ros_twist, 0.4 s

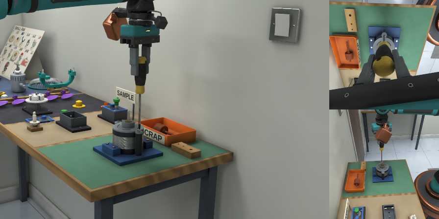R 646 -153 257, 1 0 -100, -100 8 -1, 33. Camera -278 -803 442, 83 51 -25, 53 -85 4

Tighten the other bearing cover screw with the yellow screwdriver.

twist: {linear: {x: -0.003, y: -0.001, z: -0.012}, angular: {x: -0.01, y: -0.01, z: 0.37}}
gripper: {position: 0.023}
